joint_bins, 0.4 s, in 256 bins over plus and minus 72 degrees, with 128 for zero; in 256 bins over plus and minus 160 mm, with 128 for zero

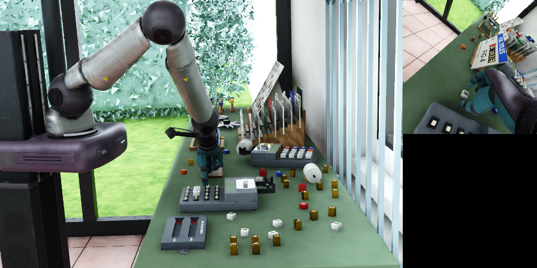R joints 16 61 46 117 -11 11 -79, 344 254 31, 0 0 -100, -19 98 0, 24, tips 15 20 124, 16 74 125, 6 44 74, -10 41 65, -21 40 59. Torso joints 719. Base. Camera 754 -1246 501, -26 94 -21, 97 26 -5

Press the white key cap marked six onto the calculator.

128 127 129 128 128 129 129 64 128 128 128 128 128 128 128 128 128 128 128 128 128 127 129 128 128 128 128
